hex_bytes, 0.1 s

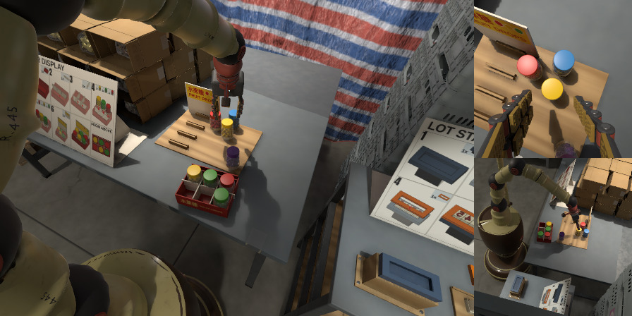R -12 478 628, 0 95 32, 100 0 1, 64. Base. Camera 632, 3 76 65, 100 -4 0

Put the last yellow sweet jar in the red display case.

81F80685A80D7F97CD847800800800
